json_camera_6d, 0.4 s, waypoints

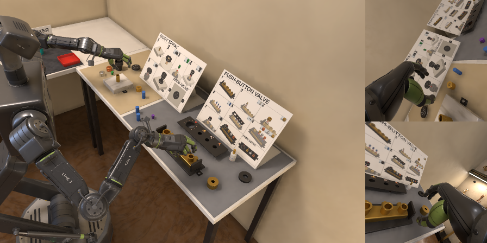R 8 126 1221, 39 62 68, 91 -35 -21, 58, tips 15 10 124, 24 83 125, 6 84 125, -10 40 67, -22 39 60. L -325 -299 1605, 30 47 83, -95 24 20, 56, tips 15 -11 124, 24 -82 125, 6 -83 125, -10 -40 66, -22 -39 60. Base. Camera 1037, 8 -74 -66
{"right": {"position": [0.008, 0.126, 1.221], "rotation": [-0.107, -0.709, 0.698, 0.915, -0.345, -0.211], "gripper": 0.058, "thumb": [0.015, 0.010, 0.124], "index": [0.024, 0.083, 0.125], "middle": [0.006, 0.084, 0.125], "ring": [-0.010, 0.040, 0.067], "little": [-0.022, 0.039, 0.060]}, "left": {"position": [-0.325, -0.299, 1.605], "rotation": [0.107, 0.847, -0.521, -0.949, 0.243, 0.200], "gripper": 0.056, "thumb": [0.015, -0.011, 0.124], "index": [0.024, -0.082, 0.125], "middle": [0.006, -0.083, 0.125], "ring": [-0.010, -0.040, 0.066], "little": [-0.022, -0.039, 0.060]}, "base": [0.000, 0.000, 0.000]}

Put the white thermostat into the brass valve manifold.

{"right": {"position": [0.011, 0.127, 1.223], "rotation": [-0.106, -0.711, 0.695, 0.916, -0.341, -0.210], "gripper": 0.058, "thumb": [0.015, 0.010, 0.124], "index": [0.024, 0.083, 0.125], "middle": [0.006, 0.083, 0.125], "ring": [-0.010, 0.041, 0.066], "little": [-0.021, 0.039, 0.059]}, "left": {"position": [-0.322, -0.298, 1.606], "rotation": [0.112, 0.846, -0.522, -0.949, 0.247, 0.198], "gripper": 0.056, "thumb": [0.015, -0.011, 0.124], "index": [0.024, -0.081, 0.125], "middle": [0.006, -0.082, 0.125], "ring": [-0.010, -0.040, 0.067], "little": [-0.021, -0.039, 0.059]}, "base": [0.095, 0.000, 0.002]}
